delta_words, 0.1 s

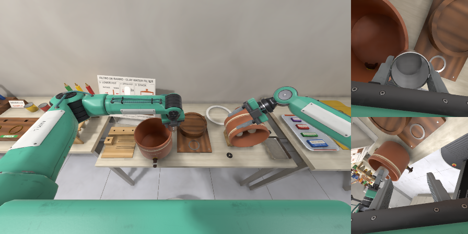R 296 450 375, -69 73 0, 57 54 -61, 63. L -18 523 409, -4 97 26, 98 -1 19, 57. Base. Head 0 48. Camera 767, 0 75 67, 100 0 0

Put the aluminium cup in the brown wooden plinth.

R right 0 L right 48 down 32 near 2 cw 4 close 9 B500500500
